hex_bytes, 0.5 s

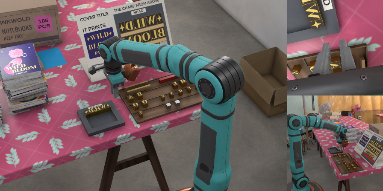R -129 1313 1495, -1 100 0, -41 0 91, 18. Camera 1378, 0 66 75, 100 1 0

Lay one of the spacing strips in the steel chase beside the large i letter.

3598D9844800800801D6B
